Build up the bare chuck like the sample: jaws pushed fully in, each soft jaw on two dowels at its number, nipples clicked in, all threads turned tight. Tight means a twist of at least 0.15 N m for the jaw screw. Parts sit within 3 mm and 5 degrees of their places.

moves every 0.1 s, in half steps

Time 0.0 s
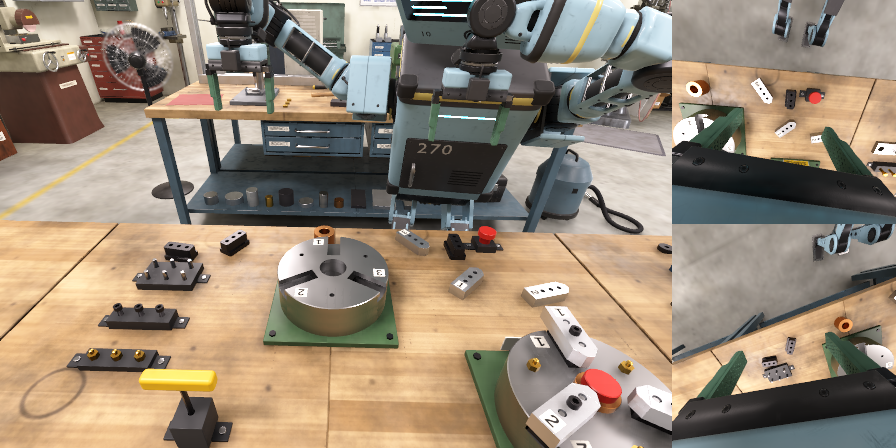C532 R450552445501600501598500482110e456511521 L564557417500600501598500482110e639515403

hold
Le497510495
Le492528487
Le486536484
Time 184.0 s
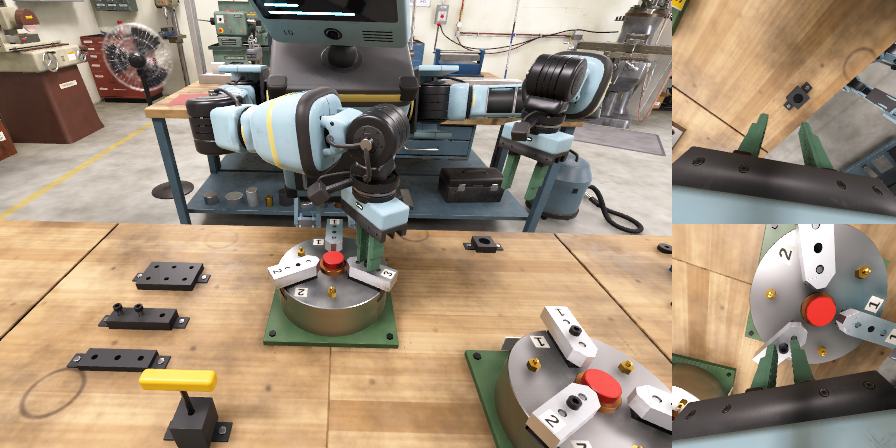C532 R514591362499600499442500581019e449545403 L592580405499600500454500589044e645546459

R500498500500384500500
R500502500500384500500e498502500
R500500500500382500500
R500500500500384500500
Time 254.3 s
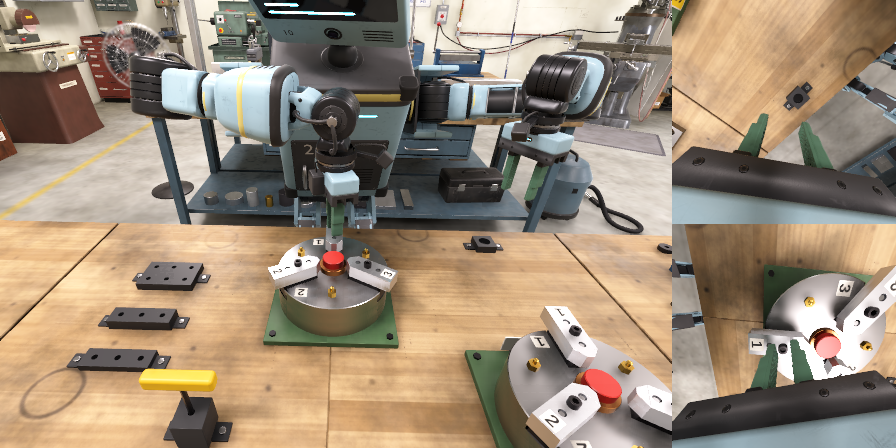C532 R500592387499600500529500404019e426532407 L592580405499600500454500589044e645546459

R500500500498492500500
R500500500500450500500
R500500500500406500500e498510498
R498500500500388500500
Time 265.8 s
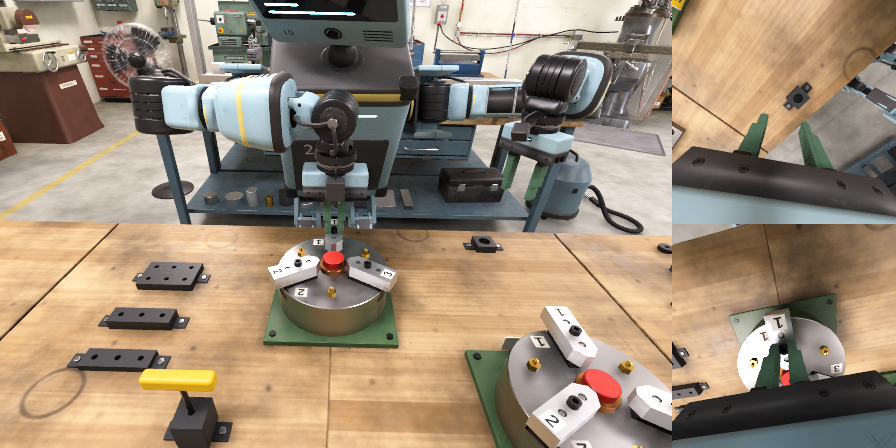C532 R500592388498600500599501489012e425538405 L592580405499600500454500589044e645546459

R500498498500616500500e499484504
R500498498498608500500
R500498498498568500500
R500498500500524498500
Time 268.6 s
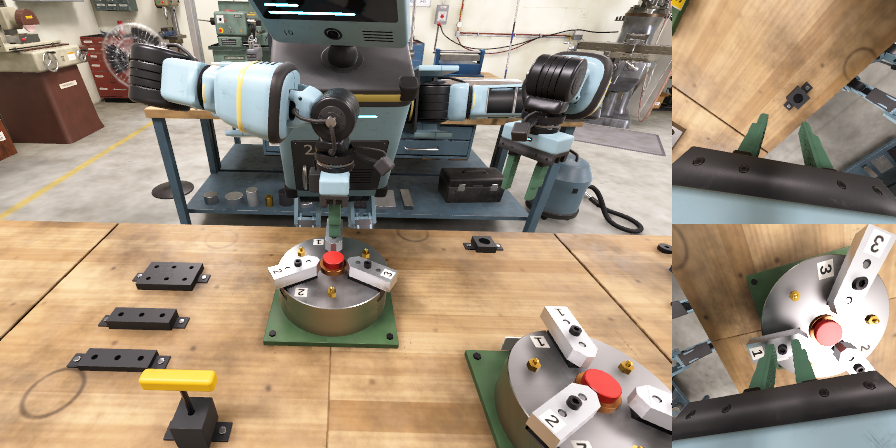C532 R500592387499600499496499400022e426528408 L593580405499600500454500589044e645546459

R500500500
R500498500
R500486500
R492472501500498500500
R461468507500486500500
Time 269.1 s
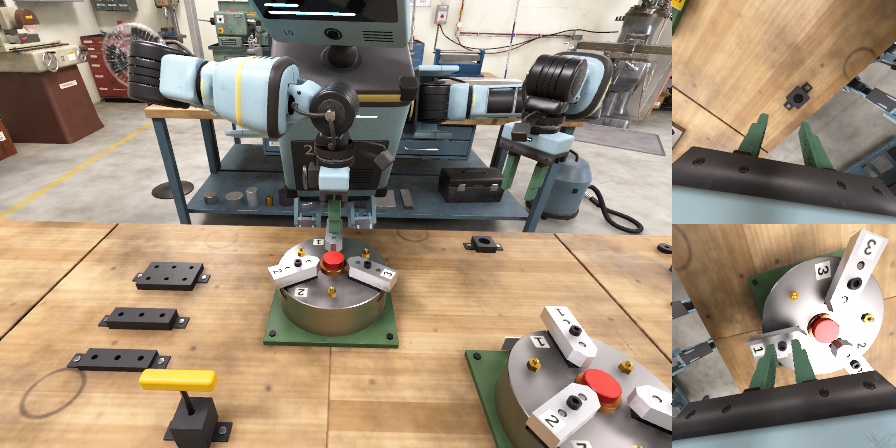C532 R499589387499600499496499400022e425527408 L593580405499600500454500589044e645546459

R423470514502472502500
R395476518502462500500
R380484518500456500500e389506545
R374488519500454500500e389510555
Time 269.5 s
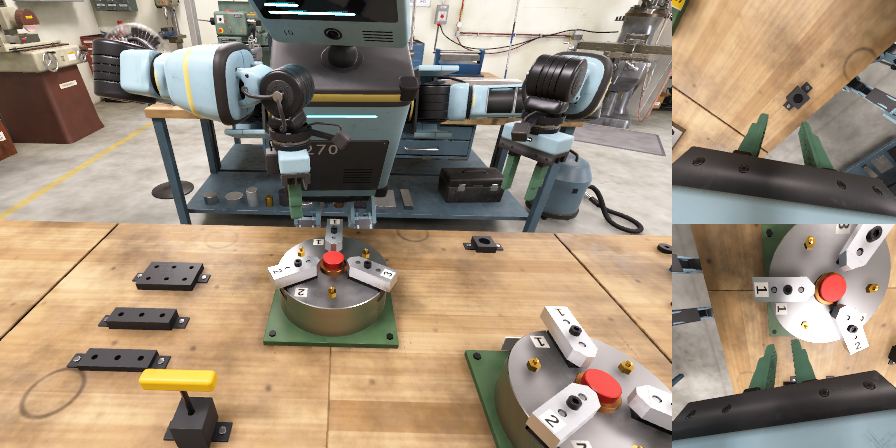C532 R478583390500600499523499403022e405527416 L592580405499600500454500589044e645546459

R374486521502452502500e394516562
R374488521502452502500e400524569
R374488521500454502500e407528576
R374488521500454502500e414532581
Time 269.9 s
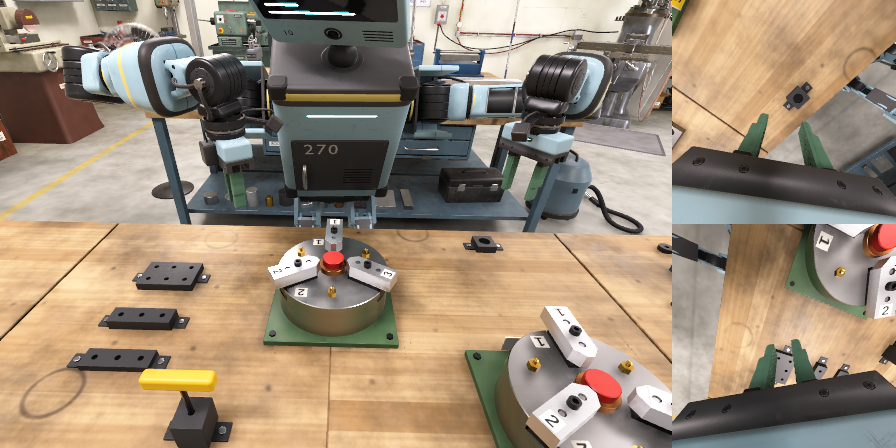C532 R451580395500600499556500417022e382532431 L593580405499600500454500589044e645546459

R376486521502454500500e426532583
R384488520502458500500
R399494516502462502500
R432506511502474502500
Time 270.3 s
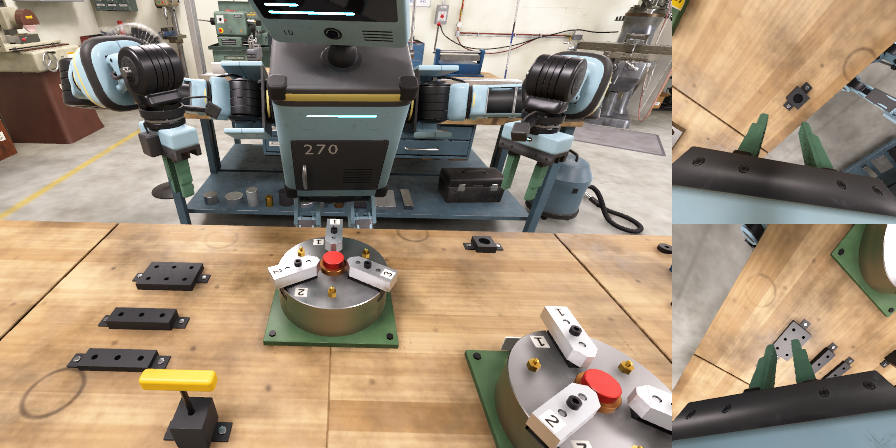C532 R426578399500600500579500439022e368539448 L592580405499600500454500589044e645546459

R467516505502488502500
R488514500500496502500
hold
hold
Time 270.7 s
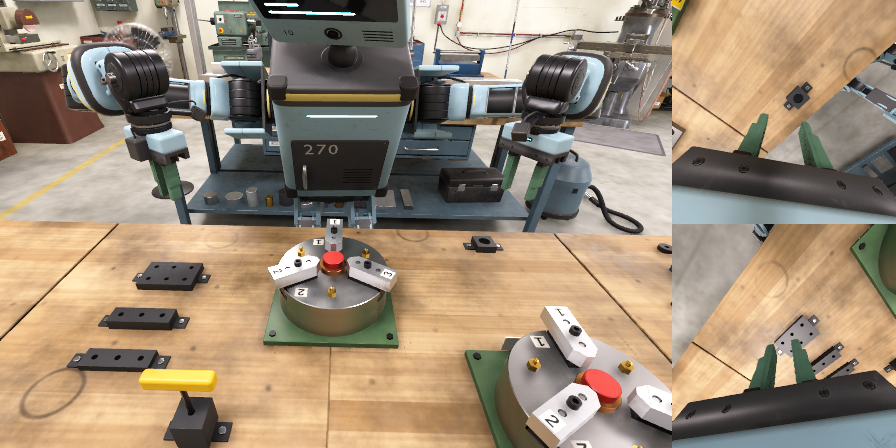C532 R421580400499600500583501444022e366541451 L593580405499600500454500589044e645546459

hold
hold
hold
R500502498
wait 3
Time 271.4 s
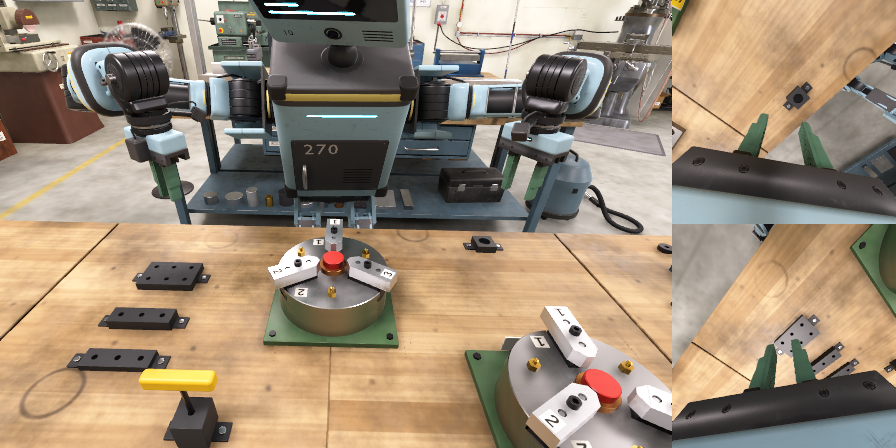C532 R421581399499600500583501444022e366541451 L592580405499600500454500589044e645546459

hold
hold
hold
hold
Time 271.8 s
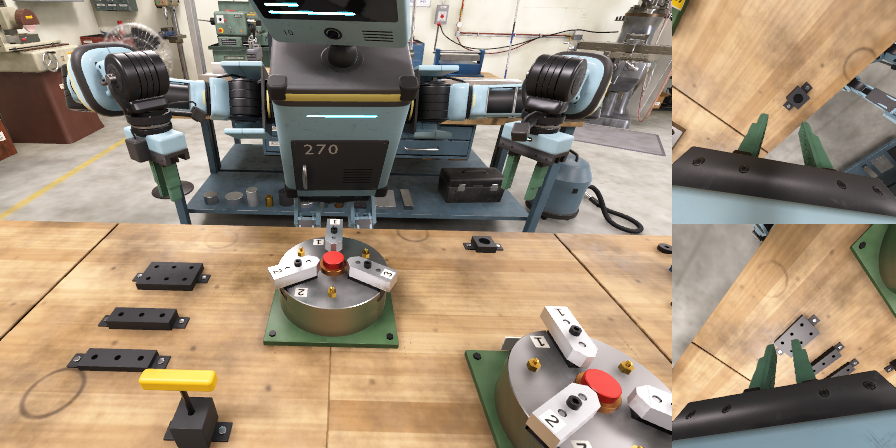C532 R421581399499600500583501444022e366541451 L592580405499600500454500589044e645546459

hold
hold
hold
hold
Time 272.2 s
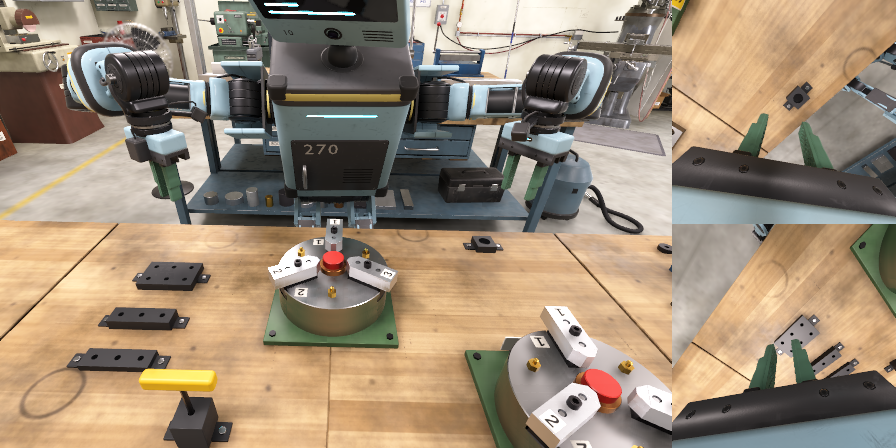C532 R421581399499600500583501444022e366541451 L592580405499600500454500589044e645546459

done
